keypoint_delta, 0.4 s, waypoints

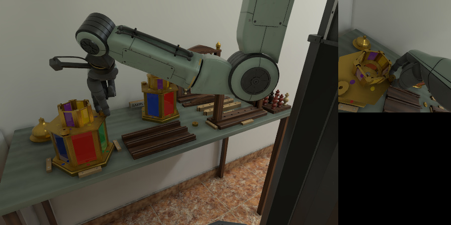R -211 268 586, 1 100 2, -32 -2 95, 1, tips 8 42 149, 33 70 150, 8 54 83, -13 49 74. Base. Camera 423, 0 43 90, 100 1 0

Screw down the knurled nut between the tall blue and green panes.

R500500500498499503501499495t514506497i490494497m500500499r500501499 B500500500
